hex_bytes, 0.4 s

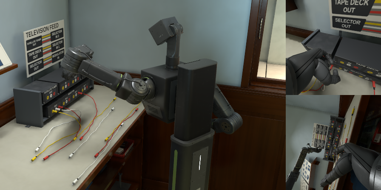R 114 829 1965, -66 -50 -56, -71 18 68, 81, tips 13 -11 103, 18 89 104, 4 90 105, -10 90 102, -23 87 86. L -380 667 1989, -2 81 58, 88 -25 39, 10, tips 14 -23 91, 14 -55 92, 5 -37 62, -8 -34 56, -18 -33 50. Base. Camera 892, 1 36 93, 100 -3 0

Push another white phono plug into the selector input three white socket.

80080080080080080000080080080080080080080080080080080080080080080058BB1BA76762789AF3DF2800800800800800800800800800800800800800800800800800800
